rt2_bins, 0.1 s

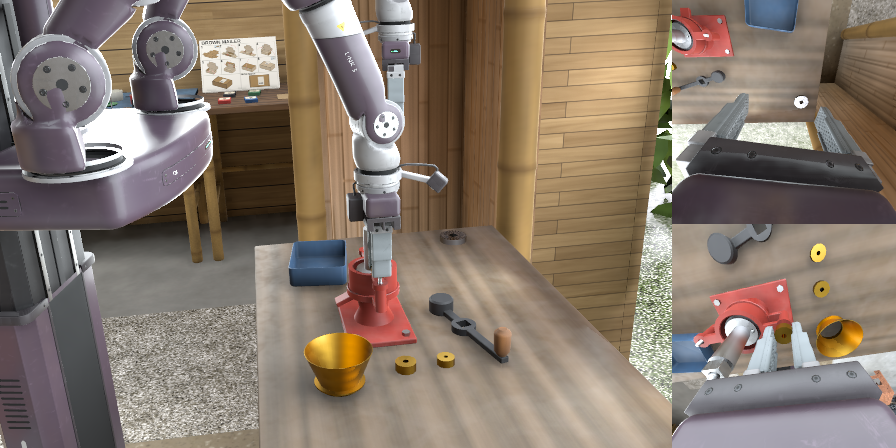R 426 -18 138, 0 0 -100, 18 -98 0, 24. L 455 320 318, 0 0 -100, 0 100 0, 94. Base. Camera 453 -956 552, -9 93 -35, 100 8 -5

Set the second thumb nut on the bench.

0 130 124 131 128 127 112 202 128 128 128 128 128 128 0 128 128 128
